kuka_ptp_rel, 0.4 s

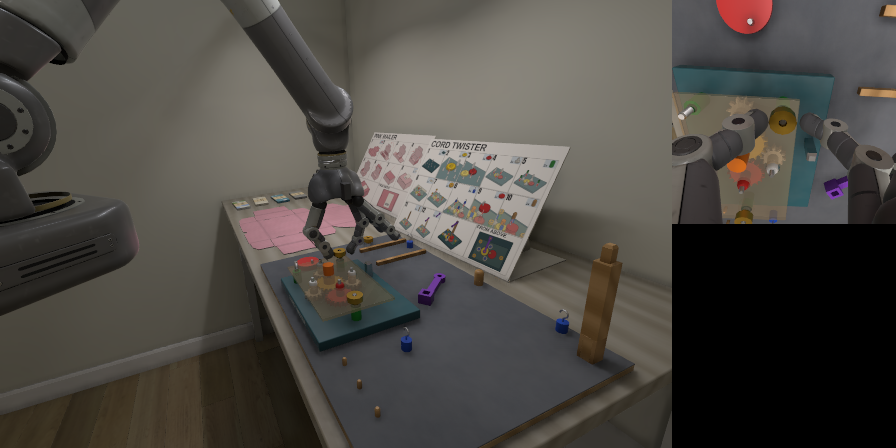R joints 3 37 -21 115 14 38 -15, 517 -169 89, 0 0 -100, 82 -57 0, 31, tips 0 -28 175, 30 122 159, 0 26 178, -30 122 159. Torso joints 804. Base. Camera -63 -547 374, 79 52 -32, 53 -85 -8

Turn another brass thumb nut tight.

PTP_REL {A1 10.18, A2 -1.41, A3 12.23, A4 -0.05, A5 -13.58, A6 -1.88, A7 -35.46}
GRIP(31.9)
SET_index({index_x 0.0, index_y 1.2, index_z -0.4})
